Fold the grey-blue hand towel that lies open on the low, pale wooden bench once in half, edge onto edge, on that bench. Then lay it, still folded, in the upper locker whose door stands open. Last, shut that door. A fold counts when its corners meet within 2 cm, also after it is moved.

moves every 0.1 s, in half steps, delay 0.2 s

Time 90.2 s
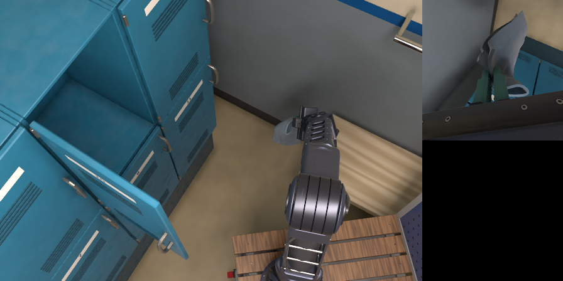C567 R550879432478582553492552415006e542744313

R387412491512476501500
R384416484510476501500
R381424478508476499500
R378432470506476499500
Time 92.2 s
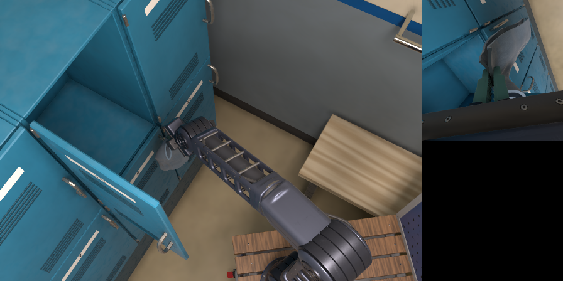C567 R444843398459586530557550435006e544743294

R370538507488476485500
R375546521486478483500
R380554530486480483500
R383556536486480483500e389538618
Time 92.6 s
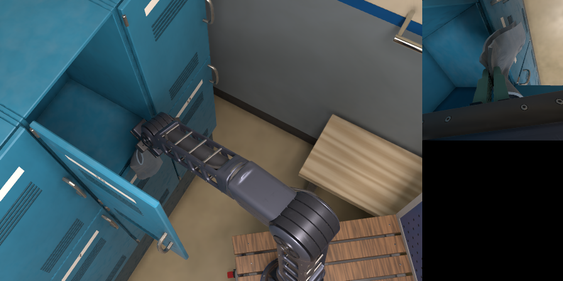C567 R422848398464591518570540440006e529744311

R385556540486484483500
R392556547488486485500
R400554546490490485500
R408550547492494485500
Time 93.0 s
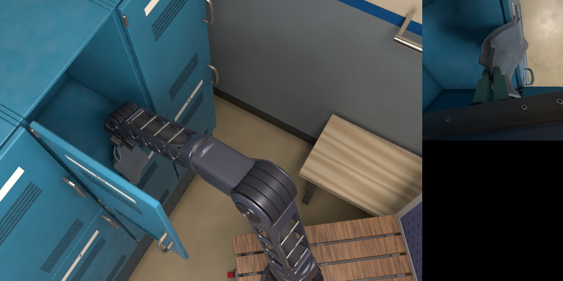C567 R402858405472596507579527445006e509751331

R412548549494498484500
R415548551495498486500
R415548553497500486500
R417546555497500486500
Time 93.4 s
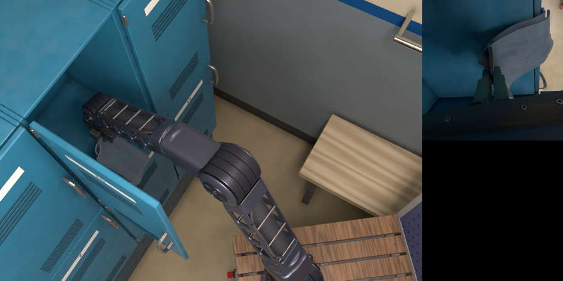C567 R386867413481598502583517446006e492762344

R417546555497500486500
R417546555497500486500e408590560
R422542548497500486500e415590555
R430536545499502488500
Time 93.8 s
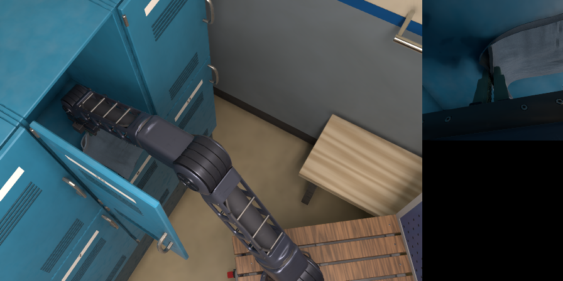C567 R372874422489599500584509446006e475776354

R438528540499500490500
R441524536501500490500
R447522533501500492500
R455518529501500494500
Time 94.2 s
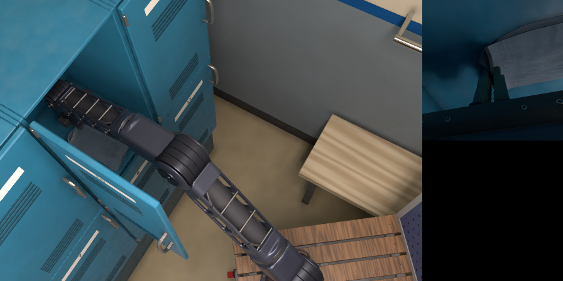C567 R360880430496600499584503446006e463791361

R470512521502500496500
hold
hold
hold
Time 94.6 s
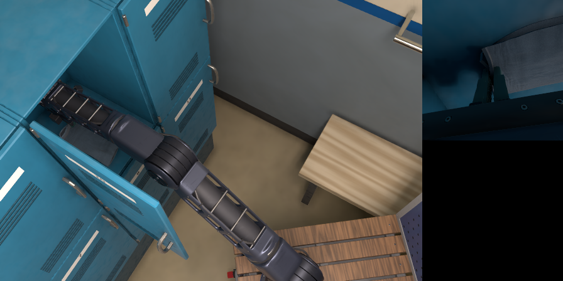C567 R354882434499600500584500446006e456800364

hold
R500502498500500498540
R500502498500502498500
R500500498
R498494502
R489478509
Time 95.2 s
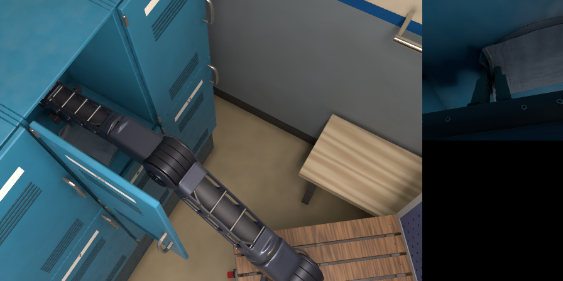C567 R354883434500600500584500446031e455800364

R479462514
R483434510502500504500
R500414500505500506500
R528402483505500510500
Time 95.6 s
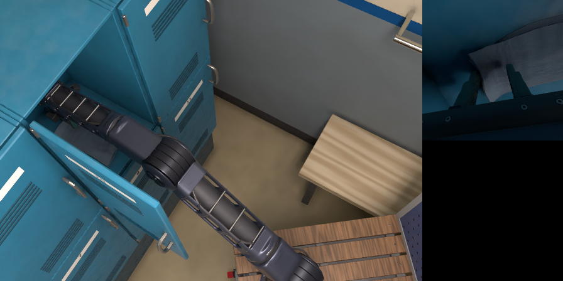C567 R352879435500600500584500445046e454802364

R553404469507500511500
R568408457507500511500e591380449
R576410452507500511500
R577414450507500509500
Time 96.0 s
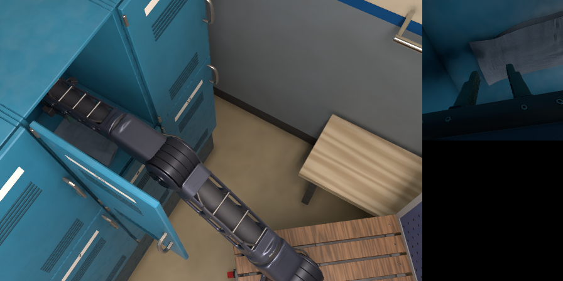C567 R357863432495600503583506445046e464787358

R579418444505500508500
R583424441505500506500
R586430439502500504500
R588436435
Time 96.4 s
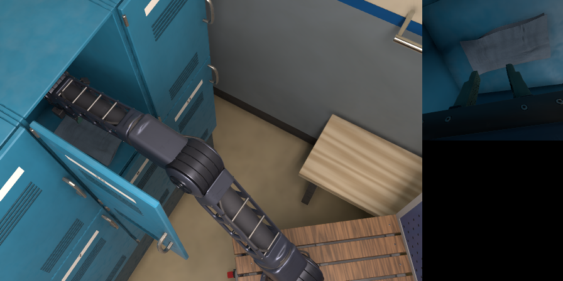C567 R370849423489599507583513446046e480769347

R584442437
R569454447
R552464461
R530480477
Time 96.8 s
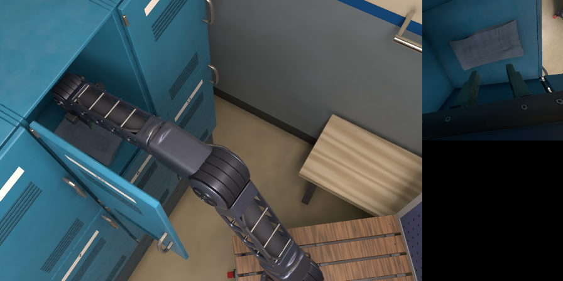C567 R385838412487599508583515446046e495758336

hold
hold
hold
hold
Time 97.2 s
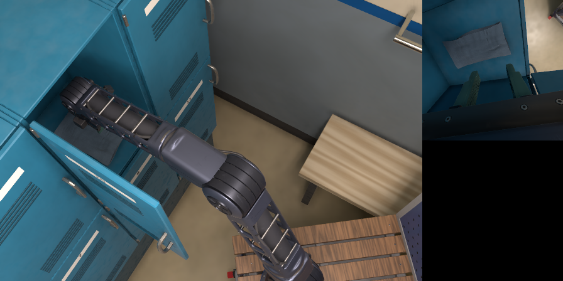C567 R390834409488599508583515446046e498756333

R493508507500492500500
R485516516500482500500
R475528527500470500500
R467534533500462500500
R462540538500458500500e469532555
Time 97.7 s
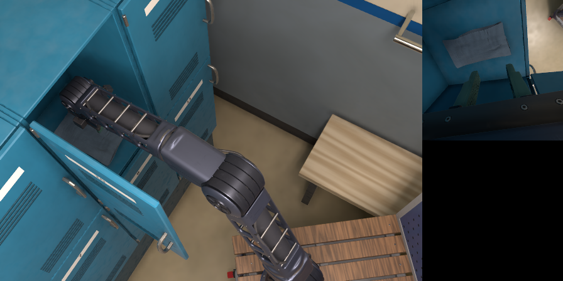C567 R388836410487599507586515451046e496757335

R460542540500456500500e468536560
R460542540500456500500e466540560
R460542538500456500500e466542558
R460542538500456500500
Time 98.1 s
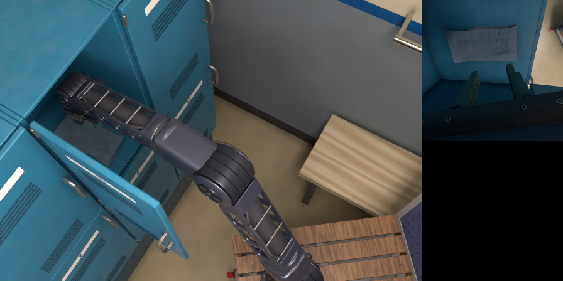C567 R382843416486599504595514474046e491763345

R460544538500456500500
R462544540502456498500
R460542538502454498500
R462542540500454500500
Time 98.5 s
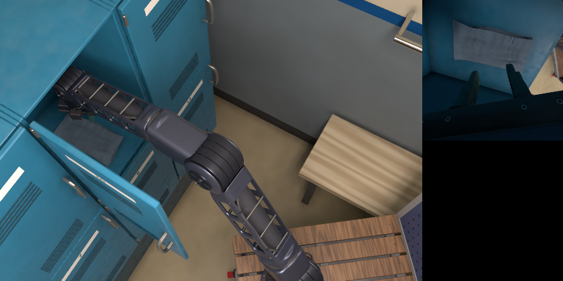C567 R375850423486599500599514500046e484771355

R462542540500456500500
R462542540500456500500
R460542538500456500500
R460542540500456500500
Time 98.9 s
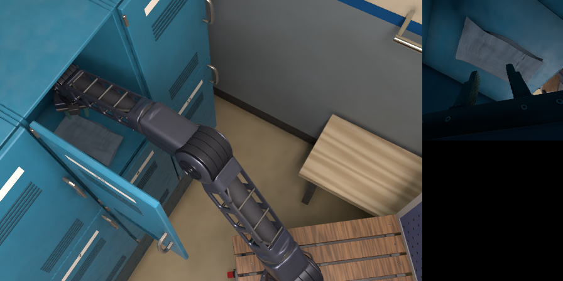C567 R369857430487599497596513526046e478781364

R462544542500456500500
R462542540500456500500
R462542540500456500500
R462542540502456500500
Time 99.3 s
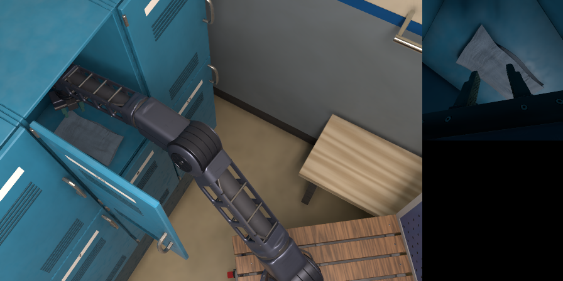C567 R362865437489599493585513550046e470793372

R464540538502458500500
R469534529500464500500
R478526522500474498500
R487516513500484500500
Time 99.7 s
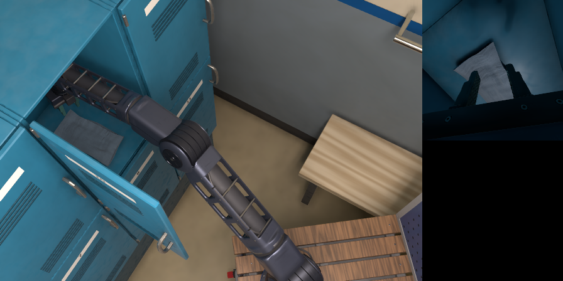C567 R355872444491599491570512571046e463806379

hold
hold
hold
hold
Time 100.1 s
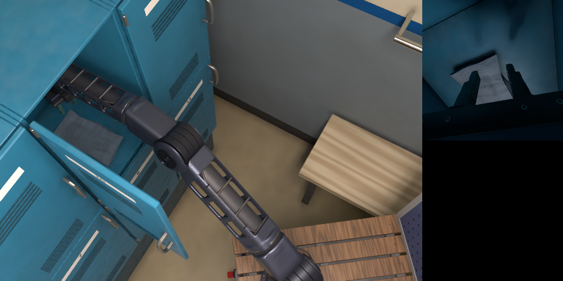C567 R353874446492599490563512577046e460811380

R502518498500502500486
R504540496500504498500
R504552496500506498500
R502552498e505504510
R502546500
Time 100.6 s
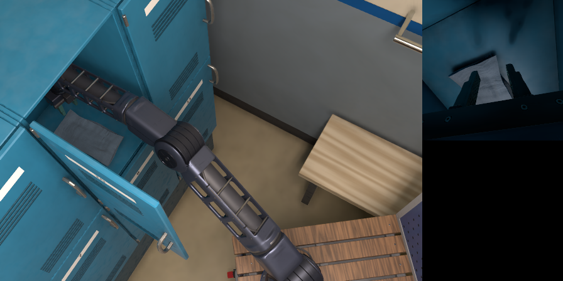C567 R353878446492599491564512576041e461811380

R502542500
R500528498
hold
hold
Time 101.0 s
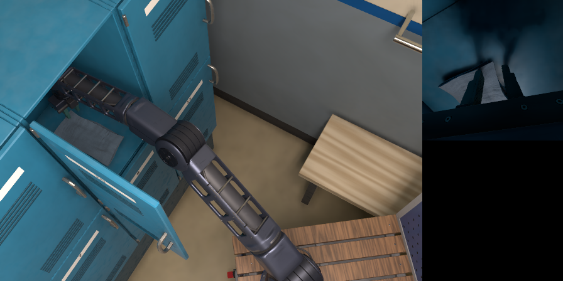C567 R353886445493599491565512575032e461812382

R500506500500500500468
hold
hold
hold
hold
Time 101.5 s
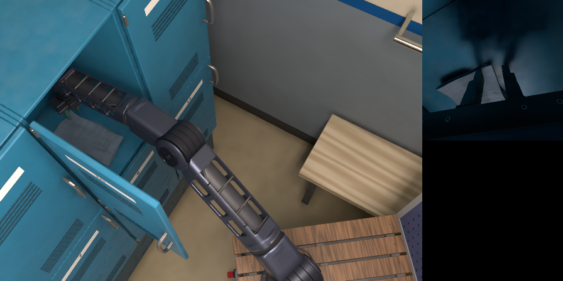C567 R353887445492599490565512575027e461812382

hold
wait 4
R500494498
R497482494502500498500
R493470489504500498500
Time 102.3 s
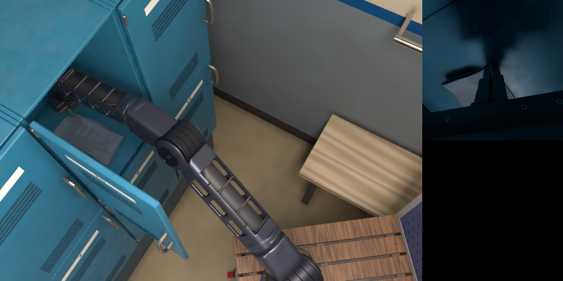C567 R353886445492599491565512575003e461812382

R490466485506500495500
R488468481509500493500
R488476481511500491500
R488480481511500489500
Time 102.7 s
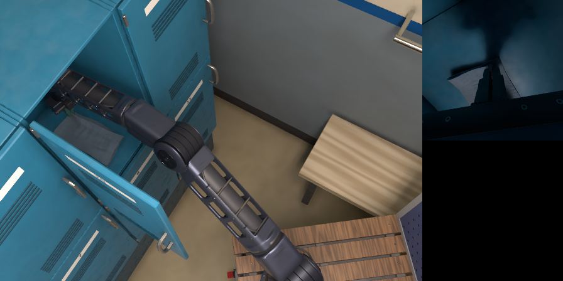C567 R352881443494600493565509576003e460810379

R490486485511500491500
R493490489
hold
hold
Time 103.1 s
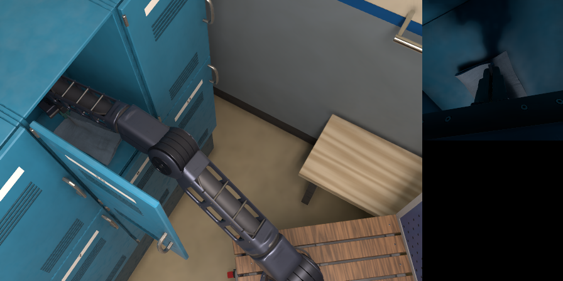C567 R350879440500600500565500576003e456809374

hold
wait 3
R500500500496492500500
R502500502492484505500
R502502502487476507500
